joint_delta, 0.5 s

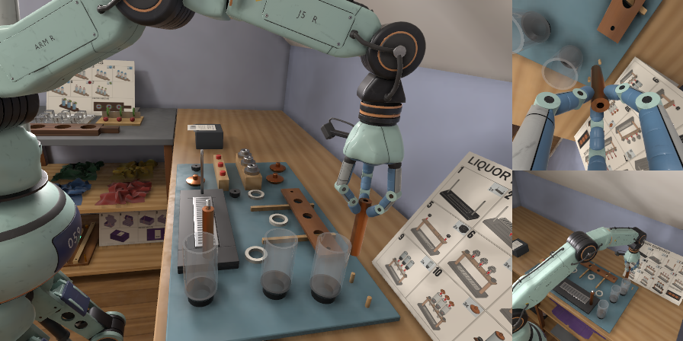R joints 20 48 51 2 71 -20, 623 -225 188, 5 -3 -100, 100 0 5, 15, tips 0 -14 146, 14 9 146, -14 7 146. Torso joints 284. Base. Camera 328 -634 449, 21 89 -41, 98 -20 7

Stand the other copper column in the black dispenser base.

R403323767487406599485t500514492i481488488m520490488 B500500500
